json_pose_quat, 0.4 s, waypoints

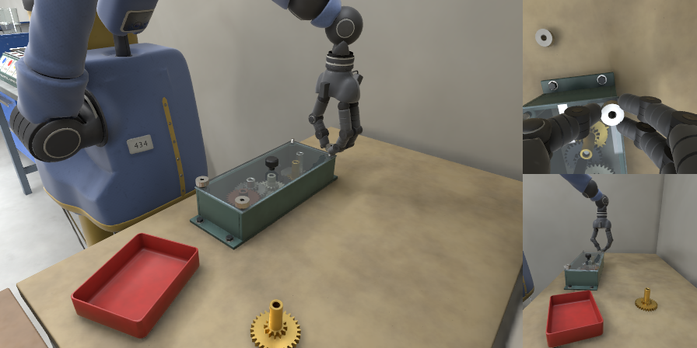R 593 208 930, 0 0 -100, 98 -18 0, 17, tips 0 -20 176, 15 19 178, -15 19 178. Base. Camera 1000 -501 1283, -58 65 -48, 74 67 0
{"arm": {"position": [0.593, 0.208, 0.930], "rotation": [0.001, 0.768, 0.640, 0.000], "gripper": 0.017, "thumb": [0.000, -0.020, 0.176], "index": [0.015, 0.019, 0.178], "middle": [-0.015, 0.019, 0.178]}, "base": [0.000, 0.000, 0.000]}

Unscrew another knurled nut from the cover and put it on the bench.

{"arm": {"position": [0.609, 0.209, 0.956], "rotation": [0.004, 0.854, 0.520, -0.002], "gripper": 0.002, "thumb": [0.000, -0.010, 0.172], "index": [0.015, 0.011, 0.175], "middle": [-0.015, 0.009, 0.175]}}
